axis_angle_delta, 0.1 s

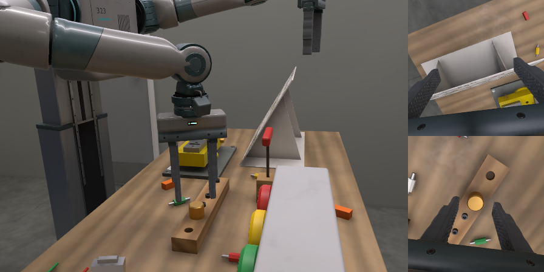R 593 -341 84, 0 1 -100, -82 -57 0, 58. L 706 217 339, 0 0 -100, 0 -100 0, 128. Base. Camera 915 -899 387, -45 85 -27, 89 46 -4

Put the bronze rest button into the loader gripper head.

right position: 0.0 0.2 0.0
left position: 0.0 0.0 0.0
base: 0.0 0.0 0.0
